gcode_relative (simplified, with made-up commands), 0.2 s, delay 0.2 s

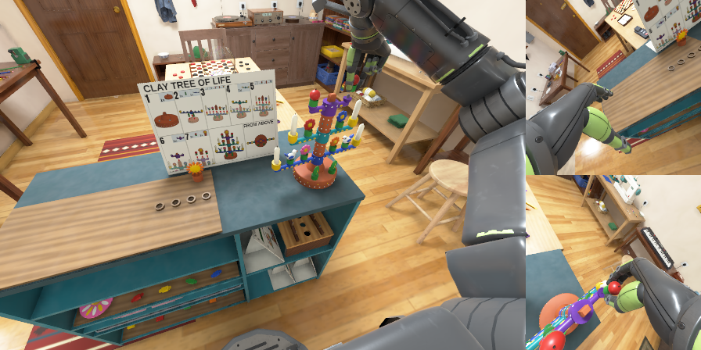R 556 -416 311, 0 0 -100, 50 -87 0, 14, tips 16 32 124, 24 62 125, 6 60 125, -10 43 56, -22 42 51. L 377 398 265, 1 0 -100, -100 0 -1, 96, tips 15 12 123, 21 -106 124, 4 -106 125, -13 -107 122, -28 -104 102. Base. Camera 99 -24 531, 67 -21 -71, -30 -95 0

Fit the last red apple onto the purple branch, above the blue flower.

T1 G91 G1 X1.1 Y-0.2 Z-2.4 A-1.5 B-0.4 C0.0 S0.0
